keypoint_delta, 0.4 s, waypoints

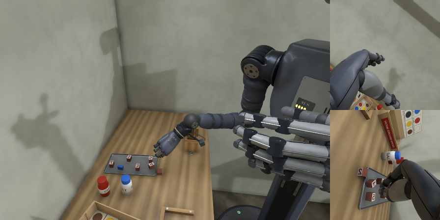R -31 655 684, -52 80 29, -51 -2 -86, 0, tips 14 39 125, 17 50 125, 7 43 73, -10 41 65, -21 39 59. L 144 148 226, -59 14 79, 80 21 56, 96, tips 15 12 123, 21 -106 124, 4 -106 125, -13 -107 122, -28 -104 102. Base. Camera 737, 0 51 86, 100 1 0

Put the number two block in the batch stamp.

R541518490427452454443453449t500503499i499501500m500500500r500500500l500500500 L500500500 B500500500
